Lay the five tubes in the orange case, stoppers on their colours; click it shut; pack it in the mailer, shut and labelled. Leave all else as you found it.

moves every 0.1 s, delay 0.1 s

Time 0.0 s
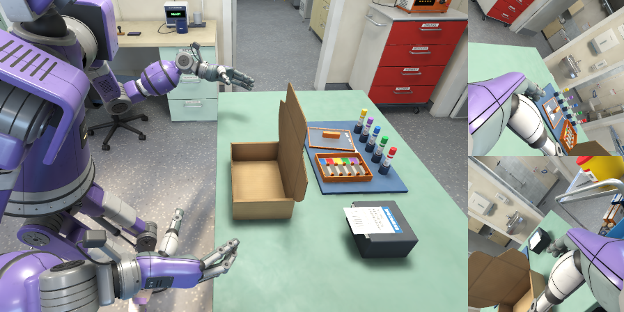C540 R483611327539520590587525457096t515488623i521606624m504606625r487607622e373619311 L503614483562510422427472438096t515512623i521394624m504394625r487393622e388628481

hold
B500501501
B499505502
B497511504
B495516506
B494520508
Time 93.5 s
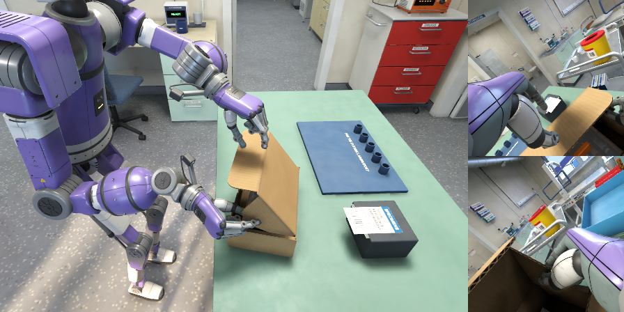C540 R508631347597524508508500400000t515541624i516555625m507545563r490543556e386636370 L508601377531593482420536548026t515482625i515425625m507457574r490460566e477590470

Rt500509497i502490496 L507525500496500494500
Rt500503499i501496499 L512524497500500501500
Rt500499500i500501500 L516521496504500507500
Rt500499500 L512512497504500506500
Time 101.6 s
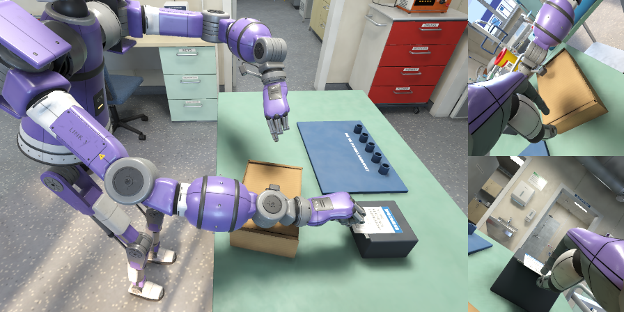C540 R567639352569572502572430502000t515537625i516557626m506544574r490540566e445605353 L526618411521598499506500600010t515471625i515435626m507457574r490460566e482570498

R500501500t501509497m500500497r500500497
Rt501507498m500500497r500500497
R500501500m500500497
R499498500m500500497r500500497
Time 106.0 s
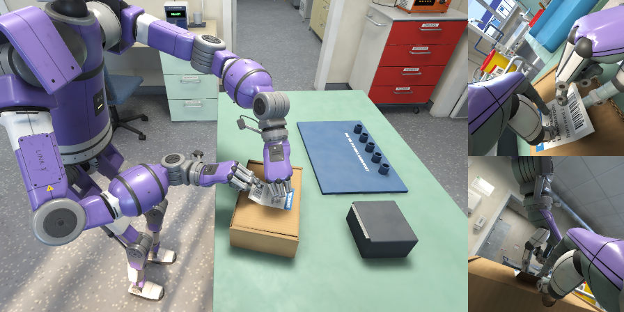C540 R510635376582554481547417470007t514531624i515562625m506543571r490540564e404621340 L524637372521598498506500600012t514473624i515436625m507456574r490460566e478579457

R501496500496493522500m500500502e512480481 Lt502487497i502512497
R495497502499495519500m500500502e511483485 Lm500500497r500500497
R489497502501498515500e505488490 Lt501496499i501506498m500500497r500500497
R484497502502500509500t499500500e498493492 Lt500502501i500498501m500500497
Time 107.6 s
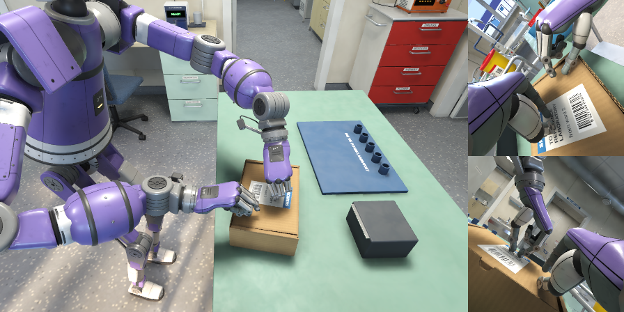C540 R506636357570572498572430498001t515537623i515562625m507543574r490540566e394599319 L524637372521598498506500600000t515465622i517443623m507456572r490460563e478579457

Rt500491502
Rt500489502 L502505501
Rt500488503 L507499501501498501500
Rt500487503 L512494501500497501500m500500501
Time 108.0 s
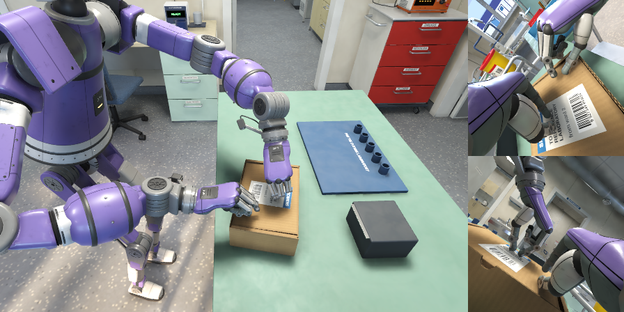C540 R506636357570572498572430498000t515538623i515562625m507543574r490540566e394600319 L524637372521598499506500600001t515466622i517443623m507456572r490459564e478579457

Rt500486503 L516498499500497500500t500503501i499494501
Rt499485503 L514505499t500502501i499496501m500500502r500501502
R501504500t499484503 L501506500
Rt499484503 L487504503
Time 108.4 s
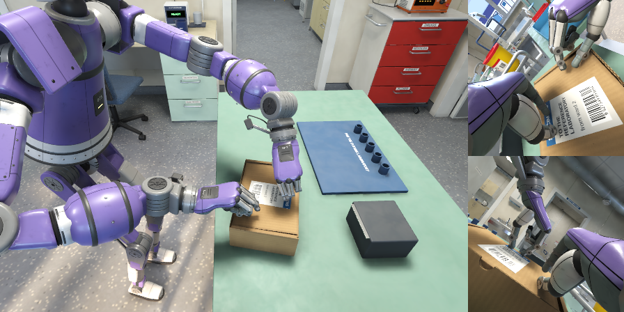C540 R506636357570572498571430498001t515536623i515562625m507543574r490540566e394599319 L530636372521598500502500600009t515471624i516437625m507456574r490459565e476578451

Rt499483503 L479505504
Rt499482503 L477505505i500498500
Rt499482503 L476505505
Rt499481503 L475505505e506499521
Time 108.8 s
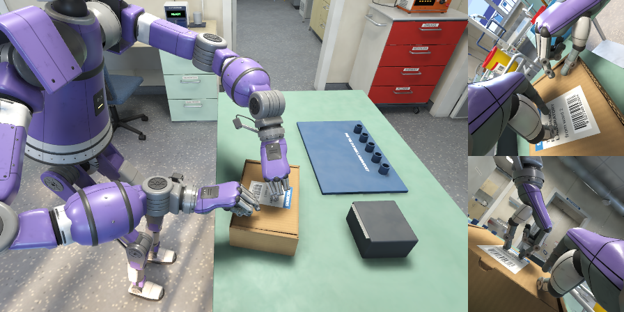C540 R507636357570571498571430498002t516535623i515562625m507543574r490540566e394599319 L522637374522598499502500600012t514472625i515434625m507456575r490460566e479579461

Rt499480503 L477505505e505498517
L477505505e503499515
Rt498479503 L476505505t502500500e502500514
Rt498479503 L478505505e501500512
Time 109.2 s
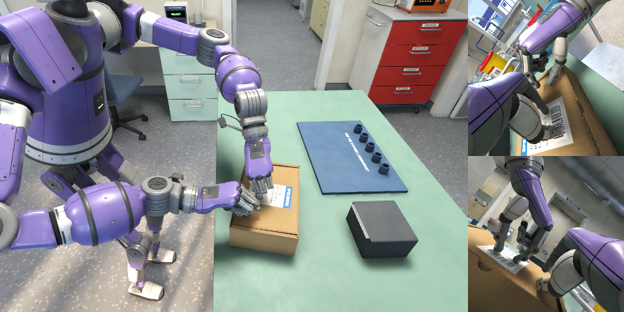C540 R507636357570571498571430498003t516534623i515562625m507543574r490540566e394599319 L513637375522598499502500600012t514472624i515434625m507456575r490460566e481578468

Rt498478503 L486504504
L494504502i501501500
Rt498478503
hold
R500505500t498474502i500503500 L499502501t501504500i500497500
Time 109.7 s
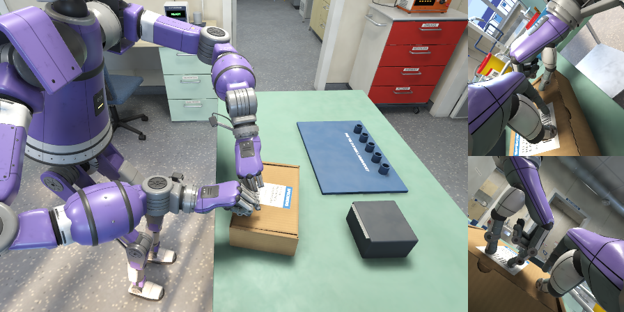C540 R507635357570571498571430498004t515533624i515562625m507543574r490540566e394599319 L507637377522598499502500600011t515472624i515434625m507456575r490460566e482578471

R500491499t498467500i500509500 L499490501t501511500i500491500
R498476497t498462498i500512500 L499476502500500501500t501512499i500489500
R491469487500498503500t499468497 L500469510498497500500t500507500i500494500
R484468476499496504500t500493498 L500473522496494500500t499501500i500499500
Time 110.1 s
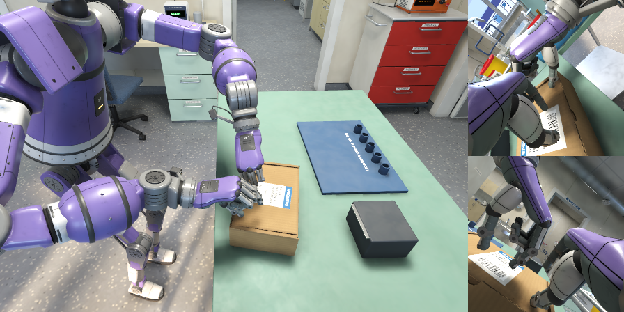C540 R506631357570572498572430498033t514509626i515569625m507543574r490540566e394596317 L507632377521598499502500600024t516480624i515426625m507456575r490460566e483575473

R479472466499494505500t501516501 L500479535493490499500e501492546
R475475459499493507500t501522501 L500484544491486499500e496497556
R474474456499492507500t501517501 L500486549490485500500e490502559
R475476460499492507500t500509500 L501486547490486500500e486504555
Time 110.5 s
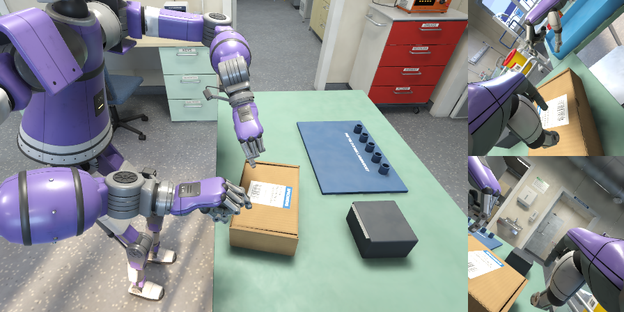C540 R497618343564577503577436505033t515510625i515574625m506543574r490540566e386570308 L508622390523597493488510599026t515481624i515425625m507456575r490460566e483572491

R483486472 L501488548491485500500
R493495488501499502500 L501487549491485499500
R499500498501500501500 L501486550490485499500
L501486548490485500500
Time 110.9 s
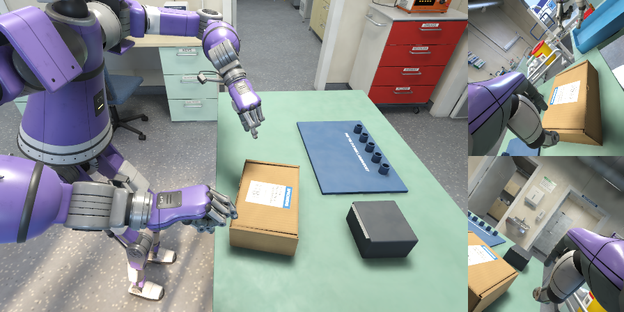C540 R490611332558581507580441511024t515519625i515574625m506543574r490540566e380550309 L509615414527595483464526590025t515481624i515425625m507456575r490460566e475574515

L500490533494489500500
L500497512498496500500
hold
hold
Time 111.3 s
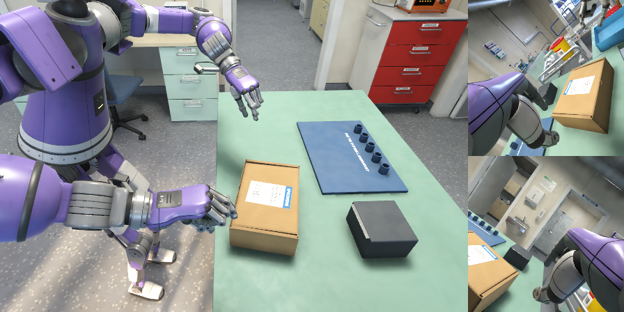C540 R490611332558581507581442511024t515519625i515574625m506543574r490540566e380550309 L509611425530593479453533582025t515481624i515425625m507456575r490460566e466576528

hold
hold
hold
R499500500 L499500500
hold
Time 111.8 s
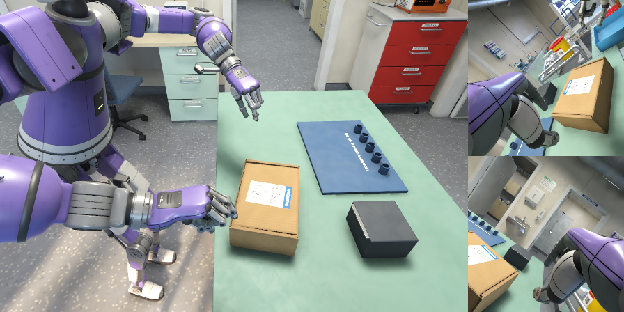C540 R490611332558581507581442511024t515519625i515574625m506543574r490540566e380550309 L509611425529593479453533582025t515481624i515425625m507456575r490460566e467576528

hold
hold
hold
hold
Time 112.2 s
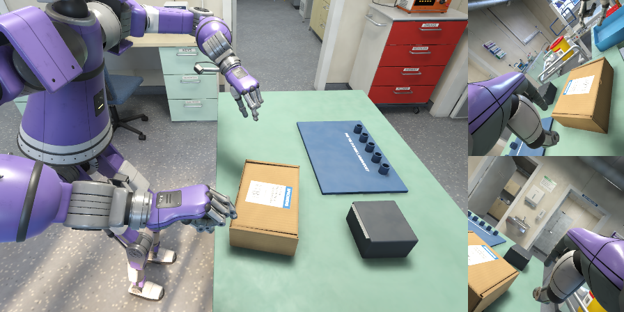C540 R489611332558581507581442511024t515519625i515574625m506543574r490540566e380550309 L509611425529593479453533582025t515481624i515425625m507456575r490460566e466576528

hold
hold
hold
hold
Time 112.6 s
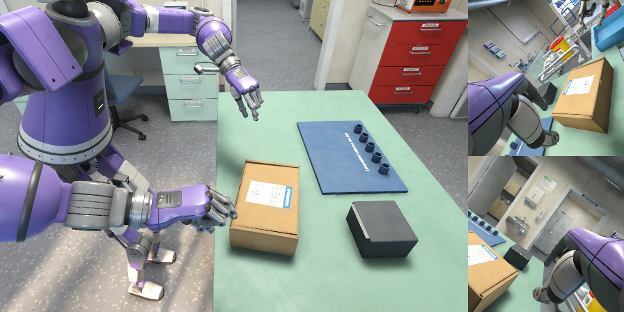C540 R489611332558581507581442511024t515519625i515574625m506543574r490540566e380550309 L509611425529593479453533582025t515481624i515425625m507456575r490460566e466576528

done
